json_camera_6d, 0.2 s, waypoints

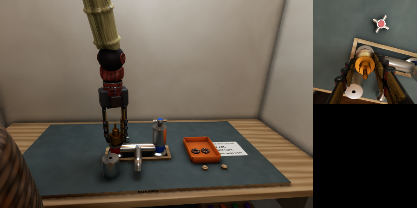R -148 115 695, -3 94 35, 92 -11 37, 41. Base. Camera 448, 3 -94 -34
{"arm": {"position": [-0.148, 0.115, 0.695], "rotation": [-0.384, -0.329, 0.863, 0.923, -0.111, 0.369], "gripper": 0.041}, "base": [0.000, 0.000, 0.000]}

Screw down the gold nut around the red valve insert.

{"arm": {"position": [-0.149, 0.115, 0.695], "rotation": [0.022, -0.348, 0.937, 0.999, 0.033, -0.011], "gripper": 0.053}, "base": [0.000, 0.000, 0.000]}
